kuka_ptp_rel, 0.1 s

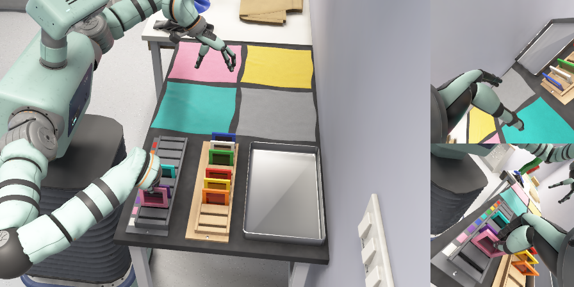R joints 44 91 -17 129 144 -79 -19, 384 -225 109, 0 0 -100, 0 100 0, 1, tips 12 32 104, 17 45 105, 3 46 105. L joints 109 69 -57 122 117 -116 116, 500 136 233, 0 0 -100, -100 0 0, 81, tips 13 10 103, 18 -89 104, 3 -90 105. Torso joints 137. Base. Camera 628 -935 973, -8 71 -70, 99 11 0

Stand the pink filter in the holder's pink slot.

R: PTP_REL {A1 -1.55, A2 0.21, A3 1.02, A4 0.17, A5 -0.37, A6 1.40, A7 -0.90}
R: GRIP(0.6)
